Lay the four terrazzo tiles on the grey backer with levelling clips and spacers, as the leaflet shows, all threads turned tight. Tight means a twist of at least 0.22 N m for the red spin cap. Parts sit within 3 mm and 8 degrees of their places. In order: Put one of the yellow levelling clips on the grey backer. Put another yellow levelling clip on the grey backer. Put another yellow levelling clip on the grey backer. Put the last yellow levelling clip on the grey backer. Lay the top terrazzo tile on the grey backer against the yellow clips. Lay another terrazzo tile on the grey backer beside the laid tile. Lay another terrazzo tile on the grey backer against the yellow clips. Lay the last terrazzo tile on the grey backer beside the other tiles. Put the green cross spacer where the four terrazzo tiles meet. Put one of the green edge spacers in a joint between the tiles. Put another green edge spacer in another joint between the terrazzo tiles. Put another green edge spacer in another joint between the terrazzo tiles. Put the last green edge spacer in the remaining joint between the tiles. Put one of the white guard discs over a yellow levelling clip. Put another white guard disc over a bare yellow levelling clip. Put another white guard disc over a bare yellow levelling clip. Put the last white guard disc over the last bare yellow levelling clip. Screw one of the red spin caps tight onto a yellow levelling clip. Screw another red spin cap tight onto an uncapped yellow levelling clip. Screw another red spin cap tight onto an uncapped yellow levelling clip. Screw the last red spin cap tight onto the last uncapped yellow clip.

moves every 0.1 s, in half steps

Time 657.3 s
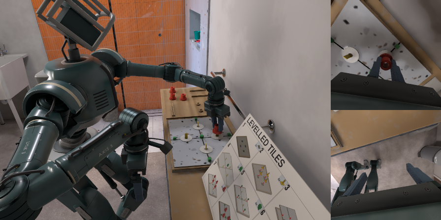C527 R474629379497600499501499400110e423585328 L552642473511599508555501416026e504592530

L500510500
L502510501
L502512501
L500512500
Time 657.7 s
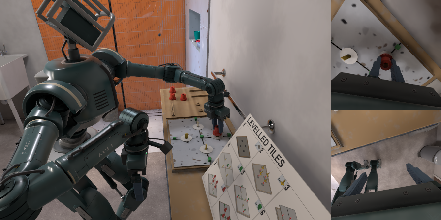C527 R474629379497600499501499400110e423585328 L552644473511599508555501416026e503593530

L500510500
L500508500
hold
L500500500
